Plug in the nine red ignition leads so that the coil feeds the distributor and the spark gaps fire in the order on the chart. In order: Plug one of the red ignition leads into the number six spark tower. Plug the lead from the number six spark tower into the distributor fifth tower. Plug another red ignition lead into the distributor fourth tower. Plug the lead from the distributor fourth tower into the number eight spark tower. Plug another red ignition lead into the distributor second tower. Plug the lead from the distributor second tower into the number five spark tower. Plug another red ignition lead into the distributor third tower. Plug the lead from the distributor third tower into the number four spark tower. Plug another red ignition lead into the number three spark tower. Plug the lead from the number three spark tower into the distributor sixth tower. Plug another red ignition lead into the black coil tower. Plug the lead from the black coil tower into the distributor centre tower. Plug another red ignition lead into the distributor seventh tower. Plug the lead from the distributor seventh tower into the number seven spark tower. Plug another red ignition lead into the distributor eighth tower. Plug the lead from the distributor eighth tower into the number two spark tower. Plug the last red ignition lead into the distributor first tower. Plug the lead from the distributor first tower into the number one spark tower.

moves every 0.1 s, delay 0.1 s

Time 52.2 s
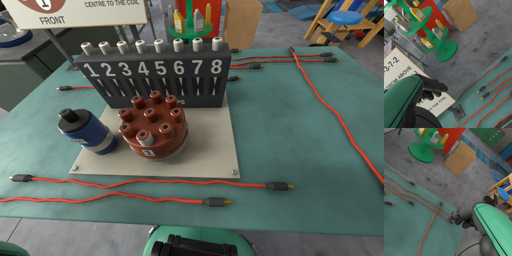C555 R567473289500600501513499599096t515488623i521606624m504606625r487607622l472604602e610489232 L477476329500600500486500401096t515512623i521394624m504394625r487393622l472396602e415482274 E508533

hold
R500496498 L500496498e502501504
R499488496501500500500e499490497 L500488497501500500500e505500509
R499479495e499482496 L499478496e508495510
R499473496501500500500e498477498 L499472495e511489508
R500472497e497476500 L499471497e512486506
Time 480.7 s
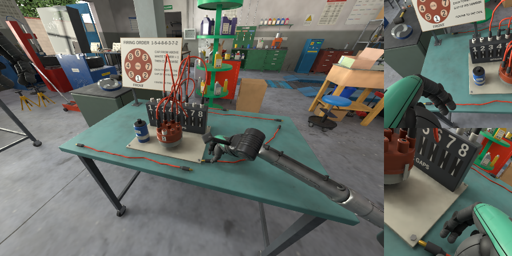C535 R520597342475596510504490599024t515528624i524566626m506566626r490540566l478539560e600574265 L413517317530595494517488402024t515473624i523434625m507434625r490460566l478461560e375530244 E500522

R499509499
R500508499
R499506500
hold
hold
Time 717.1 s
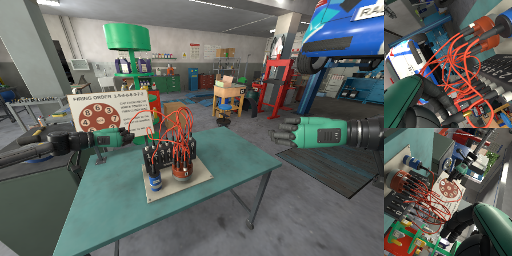C526 R568548340485532594402505483024t515527624i523566626m506567625r490540566l479539560e626525221 L429576382518526595402500519009t514466624i523443625m505442625r490458556l478458551e379543262 E500522

L518536533503499500500
L514533522
L509525512
L504513504
hold
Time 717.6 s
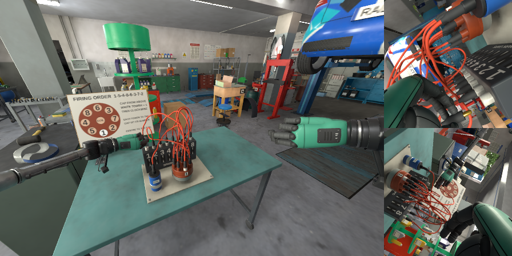C526 R568548340485532594402505483024t515527624i523566626m506567625r490540566l479539560e625525221 L437590397517520596401500517009t514466624i523443625m505442625r490458556l478458551e392554277 E500522

hold
hold
hold
L502504502498500498500
L504508503496501496500
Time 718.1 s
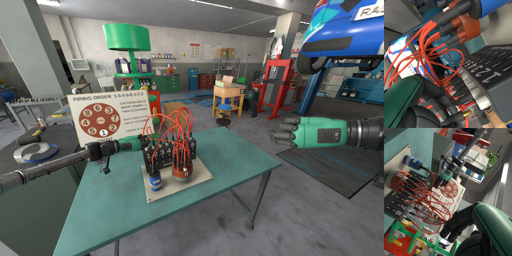C526 R568548340485532594402505483024t515527624i523566626m506567625r490540566l479539560e626525221 L437592398517521596401501517009t514466624i523443625m505442625r490458556l478458551e392555277 E500522

L504508502
L501505501499500499500
L500503500
L499503499
L500504499
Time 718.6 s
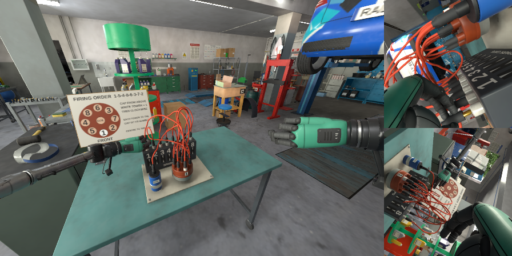C526 R568548340485532594402505483024t515527624i523566626m506567625r490540566l479539560e626525221 L439595398518523596402505518009t514466624i523443625m505442625r490458556l478458551e395556279 E500522

L500505500
hold
hold
hold
hold
L499504500498500499500t506470486i497515494m500514493r500499500
